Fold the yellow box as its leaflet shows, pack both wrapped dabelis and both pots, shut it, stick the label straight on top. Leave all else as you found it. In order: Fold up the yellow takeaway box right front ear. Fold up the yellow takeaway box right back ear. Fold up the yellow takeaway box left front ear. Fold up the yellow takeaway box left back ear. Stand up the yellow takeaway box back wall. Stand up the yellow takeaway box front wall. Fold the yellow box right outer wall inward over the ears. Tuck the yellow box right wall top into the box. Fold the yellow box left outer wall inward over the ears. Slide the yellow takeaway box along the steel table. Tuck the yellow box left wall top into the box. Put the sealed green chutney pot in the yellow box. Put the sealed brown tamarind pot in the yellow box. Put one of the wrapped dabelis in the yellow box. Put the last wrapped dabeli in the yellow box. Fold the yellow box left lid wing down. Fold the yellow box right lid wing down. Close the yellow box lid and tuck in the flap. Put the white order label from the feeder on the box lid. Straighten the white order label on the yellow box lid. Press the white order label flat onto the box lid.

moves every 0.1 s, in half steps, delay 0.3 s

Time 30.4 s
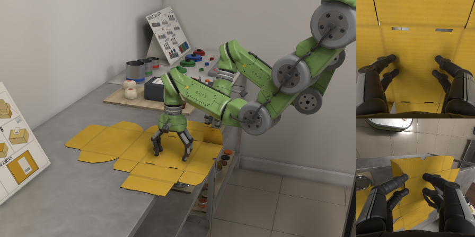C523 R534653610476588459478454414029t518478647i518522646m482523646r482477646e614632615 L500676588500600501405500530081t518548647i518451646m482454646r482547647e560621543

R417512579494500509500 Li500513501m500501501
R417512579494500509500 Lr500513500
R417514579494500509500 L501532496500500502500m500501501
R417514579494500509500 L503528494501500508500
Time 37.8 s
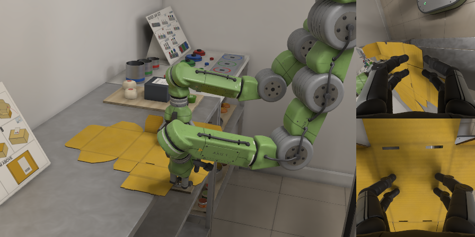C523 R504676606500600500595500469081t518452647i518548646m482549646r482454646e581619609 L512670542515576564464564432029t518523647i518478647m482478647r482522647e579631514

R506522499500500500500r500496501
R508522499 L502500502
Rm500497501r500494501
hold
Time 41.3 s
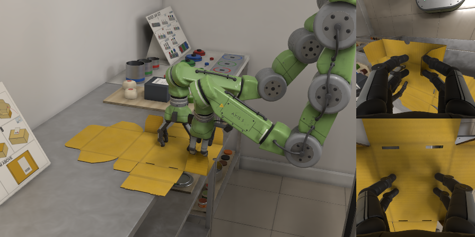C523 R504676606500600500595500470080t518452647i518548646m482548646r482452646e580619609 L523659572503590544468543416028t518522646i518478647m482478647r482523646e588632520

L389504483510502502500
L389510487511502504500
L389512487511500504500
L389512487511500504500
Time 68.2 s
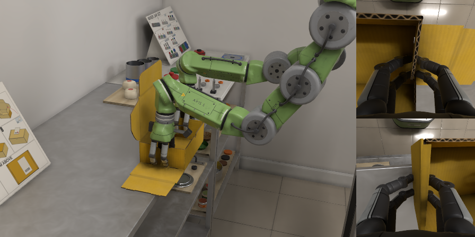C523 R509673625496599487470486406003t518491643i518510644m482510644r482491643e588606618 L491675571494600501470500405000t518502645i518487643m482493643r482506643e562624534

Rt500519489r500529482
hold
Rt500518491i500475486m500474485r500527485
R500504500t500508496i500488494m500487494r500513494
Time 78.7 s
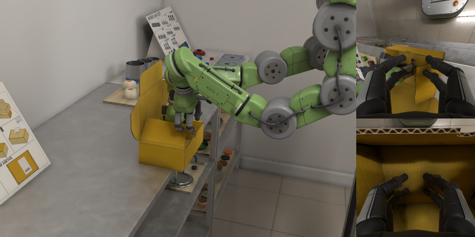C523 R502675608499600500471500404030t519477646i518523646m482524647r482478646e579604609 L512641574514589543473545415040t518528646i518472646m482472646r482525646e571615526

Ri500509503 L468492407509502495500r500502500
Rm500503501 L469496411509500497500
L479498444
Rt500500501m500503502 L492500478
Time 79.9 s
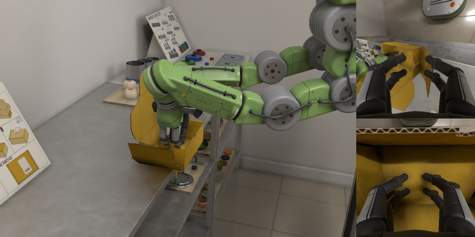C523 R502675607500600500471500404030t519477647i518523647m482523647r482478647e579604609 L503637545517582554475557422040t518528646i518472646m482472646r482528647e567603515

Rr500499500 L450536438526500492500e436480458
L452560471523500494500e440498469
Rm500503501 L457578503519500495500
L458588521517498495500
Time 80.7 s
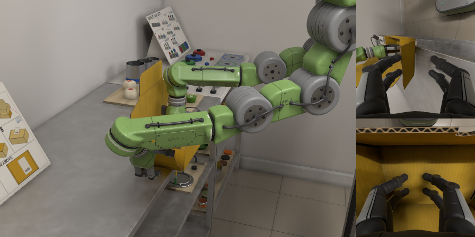C523 R502675607500600500471500404029t518477647i518522647m482523647r482477646e579604609 L487654533525561575482579442061t518538646i518461646m482461646r482539647e546601504

Ri500511503 L484536522506498499500e458474499
R506520501t500500501i500512503 L499502538
L513474551498500502500
Rm500503502 L521460552495500503500
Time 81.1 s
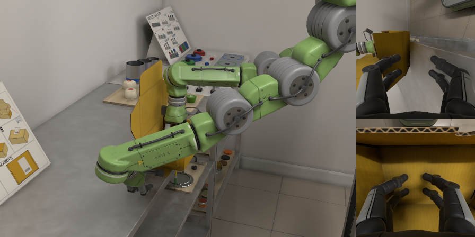C523 R502675607500600500471500404029t518477646i518522646m482523646r482477646e579604609 L481666536526553580484585449061t518538646i518461646m482461646r482539647e534601502

L519456552493500503500
Rr500499501 L517460554494500501500
Rt501499500i500513503 L518466558494500501500
L520474560494500501500
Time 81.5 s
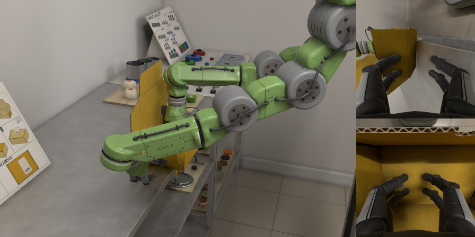C523 R502675607500600500471500404029t518478647i518522646m482523647r482477646e579604609 L483661545525555580483584448061t518538646i518461646m482461646r482539647e538601506

L521482563491500503500
L521490565491500505500
L521500565487500504500
L521510565481500505500i500500501
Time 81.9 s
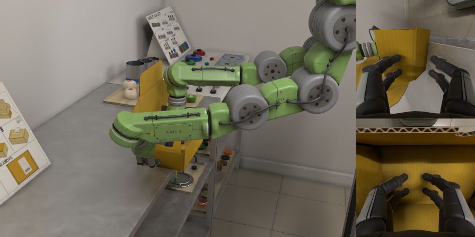C523 R502675607499600500471500404029t519477647i518522647m482523647r482477647e579604609 L487654557524560577482580443061t518538646i518461646m482461646r482539647e546602513

Rm500504501 L518524558474500508500
L514540547470500511500i500499501
L511542532472500509500
Rt499500500i500514502 L505526517483500505500
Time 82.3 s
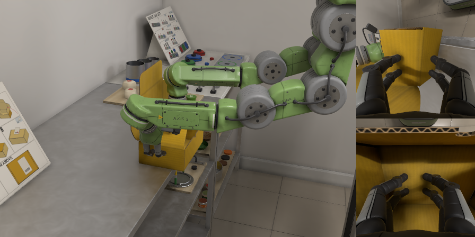C523 R502675607499600500471500404029t519477647i518522647m482523647r482477647e579604609 L491655570522569569479572434061t518538646i518462646m482461646r482539647e553605519

L503510507i500499500
hold
Ri500512503 L502504502502500500500t501499501r500498500
hold
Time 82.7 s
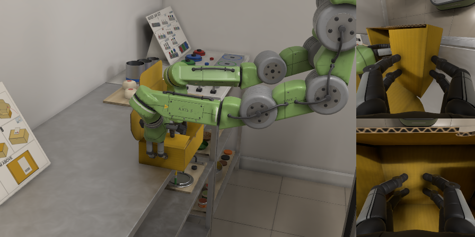C523 R502675607499600500471500404030t518477647i518523646m482523646r482477646e579604609 L492661575518580557476560424063t518540646i518461647m482461646r482540646e556607524

Ri500511503 Li500501500
L501510504496500501500t500493499i500510498m500510499r500490499
Ri500510503 L502520502483500505500i500510499
Rt500499500 L503528505472500507500i500508499
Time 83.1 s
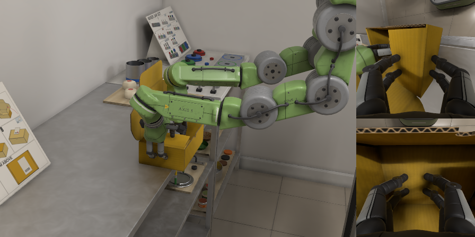C523 R502675607499600500471500404032t518477646i518525646m482523646r482477646e579604609 L492661575518580557475560424064t519540647i518460647m482461646r482540646e556607524

L503530507468500511500m500504500r500495500
L503528507468500511500
Rt501500501i500509504 L503524505468500511500i500500501
L502522502468500509500
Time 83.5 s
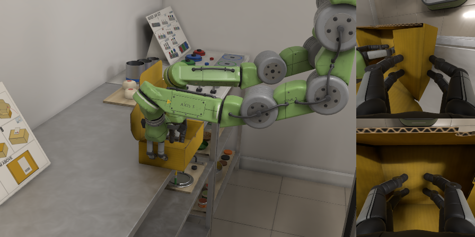C523 R502675607499600500471500404032t518477646i518525646m482523646r482477646e579604609 L492665575514588545473547416051t519535646i518468646m482468645r482534645e557607526

Rm500503502r500498501 L502522500468500509500i500501500r500498500
Ri500508503 L500520498468500511500i500502499m500502500
L500516498470500511500t500494500i500508499m500508500r500493500
L498512498472500509500m500508499
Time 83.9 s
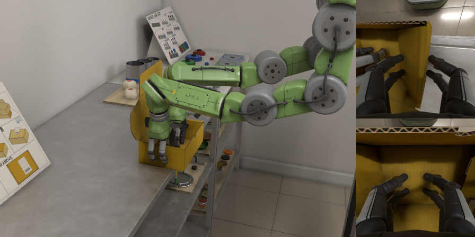C523 R502675607500600500471500404032t519477647i518524647m482524647r482477647e579604609 L492669575508597524470525408050t519533646i518467646m482468646r482532646e559608531

Rt500500499 L498510498474500508500t500494499i500507499m500507499r500493499
Ri500508502m500502500 L500508500481500507500t500495499i500507499m500507499r500493499
Ri500507502r500499500 L500504500t500495499i500507499m500507499r500493499
Lt500495500i500507499m500508499r500492499
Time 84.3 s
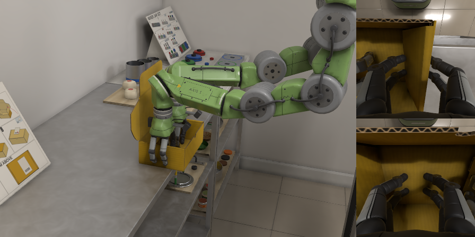C523 R502675607499600500471499404032t519477647i518524647m482524647r482477647e579604609 L492672574501600503469504405039t519528646i518473645m482474645r482527646e560608535

Lt500493499i500508499m500508499r500490498
Lt500492499i500508498m500509498r500488497
Rm500502501 Lt500491498i500509498m500510497r500487496
R500500500500500500500i500507503 L500500502t500491498i500510498m500510497r500486496
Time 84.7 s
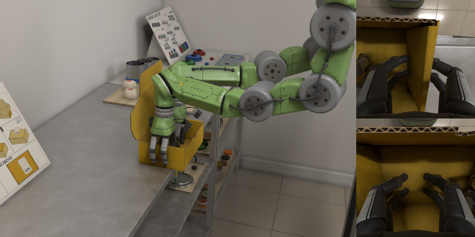C523 R502675607499600500471499404031t519477646i518524647m482523647r482476646e579604609 L492673573499600497469497405028t519523645i518479645m482480645r482523645e560608537

Lt500491497i500511497m500512496r500485495
Ri500506502m500501500 Lt500490497i500512496m500513496r500484495
Ri500503501m500499500r500501500 Lt500490496i500513495m500514495r500484494
Ri500502500m500498499 Lt500489496i500514495m500515495r500483494
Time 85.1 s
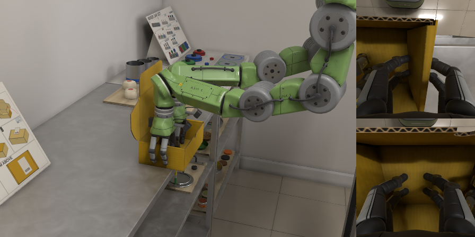C523 R502675607500600499472499404034t519477646i518526648m482525647r482476647e579604609 L492673573499600497469497405023t519521645i518482645m482482645r482520645e560608537

Ri500501500 Lt500488496i500515494m500516494r500482493
Ri500500499 Lt500488496i500516494m500517494r500481493
R506510503i500499500 L502500498504500499500t500487495i500517493m500518493r500480492
R510518502 L501498494511500496500t500487495i500517493m500518492r500480492
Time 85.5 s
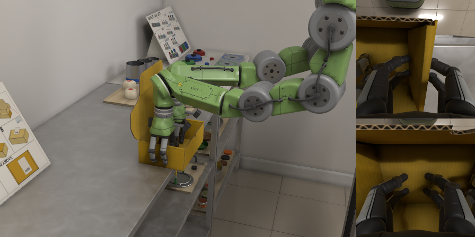C523 R502675607500600500471499404034t519477646i518527648m482524647r482476647e579604609 L492673573499600497469497405021t519520645i518483645m482483645r482519645e560608537

R512520502 L501496492517500493500i500516493m500517492r500480491
R510520502500502498500i500500501 L499492494521500494500t500490496m500515493
Rt500501500i500498500m500498500r500503500 L497492495523500494500t500491496r500483492
Rt500505499i500492498m500492498r500508498 L495492493521500494500i500513494m500513494r500482492
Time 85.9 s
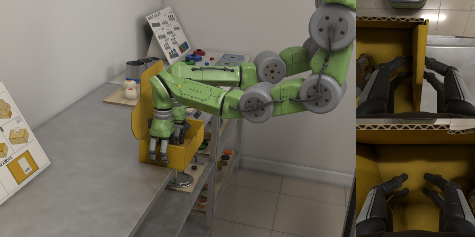C523 R502675607499600499471499404032t519477646i518525647m482523646r482476646e579604609 L492673572501600502469502405008t519513643i518490643m482490643r482513643e560608536

Rt500509497i500487496m500487496r500513496 L495492491517500495500t500491495i500515492m500515492r500482491
Rt500509497i500485496m500487496r500514496 L495492491515500495500t500490495i500517491m500518490r500482491
Rt500506499i500492498m500494498r500506498 Li500518490m500519489r500481490
R509514497500500500500t500501501i500500501m500502501r500498501 L501496496502500500500t500489495i500519489m500520489r500480490
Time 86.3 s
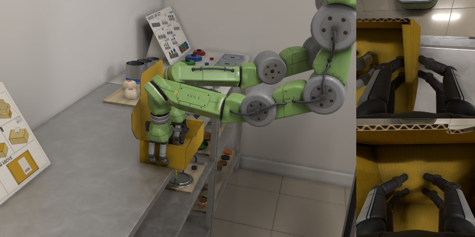C523 R502676607499600500471499404028t519478646i518522645m482519645r482480645e579604609 L492673572506598517470518406005t519511643i518490643m482490643r482511643e560609532

Rt500498502i500505502m500506502r500494502 L502498500487500504500t500489494i500520488m500521487r500479489
Rt500496503i500507503m500507503r500493503 L504500503474500508500t500488493i500521487m500522486r500478488
R506514499i500507503m500508503 L503502507468500511500t500487493i500522487m500523486r500477488
Rt500496502i500507502r500494502 L503502507467500513500t500486493i500523487m500523486r500476487
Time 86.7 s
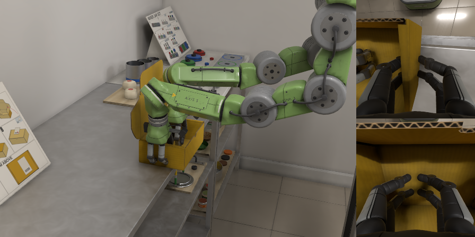C523 R502676608500600501471501404011t519484643i518512643m482511643r482488643e579604609 L491672571507598521470522407004t519511642i518490643m482490643r482510642e559609530

Rt500496502i500506502m500506502 L501500504476500508500t500486492m500523486r500475486
Ri500506502m500506502r500494502 Lt500485492m500523487
Rt500495502i500506502 Li500521488
Rm500506502 Lm500522488r500474485
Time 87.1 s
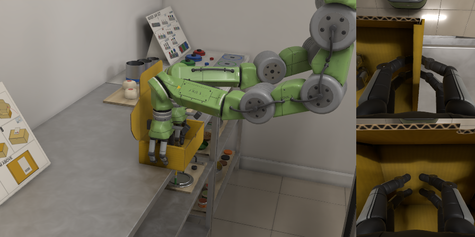C523 R502676607500600501471501404016t518483644i518515644m482515644r482484645e579604609 L491673571499600499470499405003t519511643i518492642m482492642r482511643e560608535

Lt500486493i500519489m500520489r500477487
L500502500t500494497i500509496m500510496r500489495
L500504500t500501500i500500501m500501500r500500501
Lt500501500i500499500m500499500r500501500
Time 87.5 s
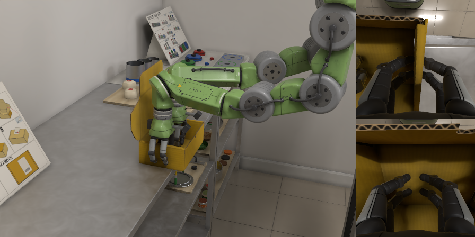C523 R502676607500600501471501404018t518482645i518516644m482516645r482483645e579604609 L491673571499600497470497405003t519511643i518492642m482492641r482511643e560608536

Rr500495502 Lt500501500i500499500m500499500r500501500
Lt500501500i500498500m500498500r500501500
L502502500t500501500r500501500
L500474500504500499500t500501500
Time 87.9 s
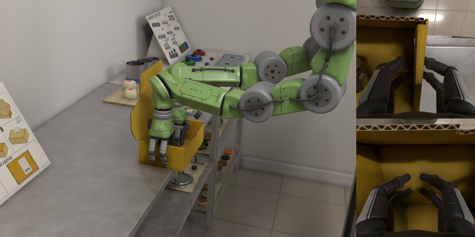C523 R502676607499600501471500404018t518483645i518516644m482517645r482483645e579604609 L491673571499600497470497405007t519513643i518490642m482490642r482513644e560608536

L500436498511500496500
L498410498523500494500
L500406498532502489500i500499500m500499500r500501500
L503428507541502485500t500502501i500496501m500496501r500503501
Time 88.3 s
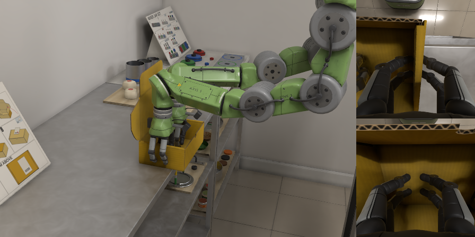C523 R502676607500600500471500404018t518482645i518516644m482517645r482483645e579604609 L491670571500600499470499405010t519515643i518489643m482488642r482514644e560607536

L503462515548500482500
L504488513537500484500t500504502i500494502m500494502r500504501
L501496506517500493500t500505502i500494503m500494503r500505502
Li500494503m500494503
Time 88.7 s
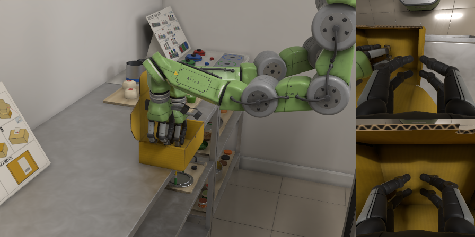C523 R502676607499600501471500404018t518482645i518517644m482517645r482483645e579604609 L492654572507597523470525408013t519516644i518487643m482486643r482516644e559602531

Lt500503502
Li500499501m500499501
L502502500t500496500i500505500m500504500r500496500
L502504500t500494500m500504500
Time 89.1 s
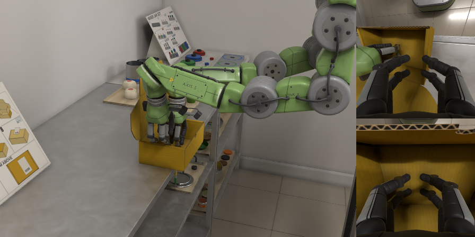C523 R502676607499600501471500404018t518482645i518517644m482517645r482483645e579604609 L492653574511593535471537412025t519521646i518480646m482480646r482521646e558601529

L502504502i500505500m500505500r500496500
L500504502t500495500i500505500m500504500r500496500
L500504502t500495500i500505500m500504500r500496500
L500506500t500495500i500505500m500504500r500496500
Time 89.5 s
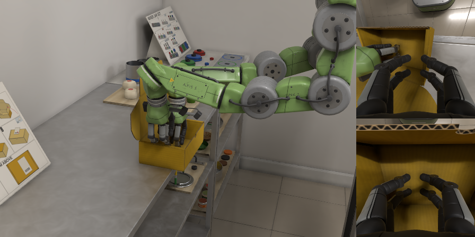C523 R502676607499600501471500404018t518482645i518517644m482517645r482483645e579604609 L492653574511593535471537412018t519517647i518483647m482482646r482518646e558601529

L502508500t500495500i500505500m500504500r500496500
L502510500t500495500i500505500m500504500r500496500
L502518500t500495500i500505500m500505500r500496500
L500524500t500495500i500505500m500505500r500496500
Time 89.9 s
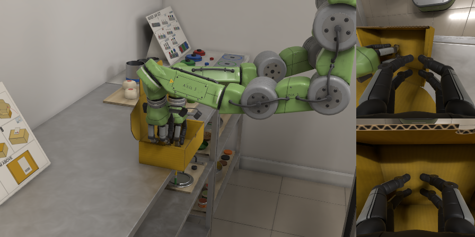C523 R502676607499600501471500404018t518482645i518517644m482517645r482483645e579604609 L492654574511593535471537412007t519511647i518489647m482487646r482514646e558602529

L500530500m500505500r500498501
L502536500m500505500r500500502
L504544501500500498500t499499499i500506497m500504498r500504502
L504548499t499490494i500523488m500522489r500491495
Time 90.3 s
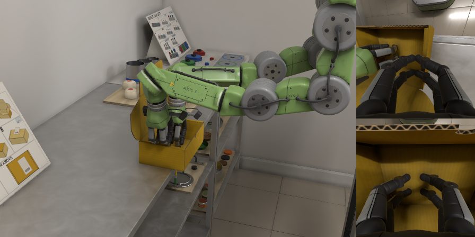C523 R502676607499600501471500404018t518482645i518517645m482517645r482483645e579604609 L492657574511593535471537412000t519504646i518492648m482491647r482504644e558603529

L506548499t499482489i500538477m500536477r500480487
Lt500478485i500545468m500544469r500474482
L506530501r500476483
L506510501t500481487
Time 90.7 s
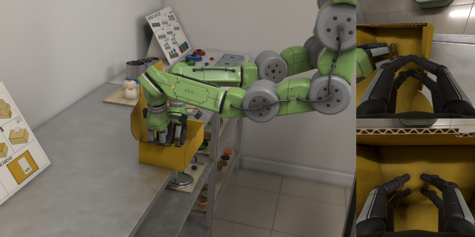C523 R503676607499600501471500404021t518481645i518518645m482519645r482482645e579604609 L491659574509593536471537412000t519498643i518489648m482488648r482497640e558604528

L508504501
hold
Lr500475482
L504508501
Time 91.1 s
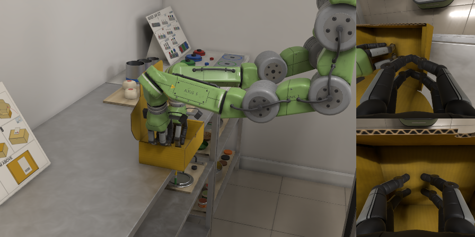C523 R502676607499600500471500404022t519481645i518518645m482519645r482481645e579604609 L492659574510593536471537412000t519498643i518490648m482488648r482497640e558604528

hold
R506514503 L504492501t499483488i500540472m500540473r500478485
R506510503498504498500 L504466499t499498497i500522487m500522487r500495497
R506508503 L499456494492500501500t500516502i500497497m500498497r500516504
R508506503i500503501m500503501 L495472483474500508500t500522503i500487500m500489499r500524506
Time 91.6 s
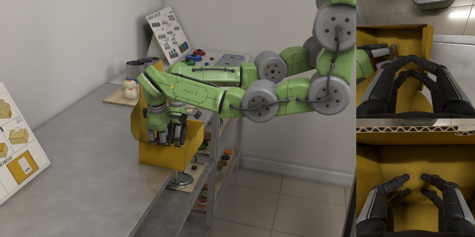C523 R502676607499600501471500404022t519480645i518519645m482519645r482481645e579604609 L492659574510593536471537412000t519498643i518490648m482489648r482497641e558604528

L497496483466500510500r500520505
L499506492468500511500i500489501m500490501
L502518500474502510500i500496500r500504500
R506508501500500500500 L503532505478502508500
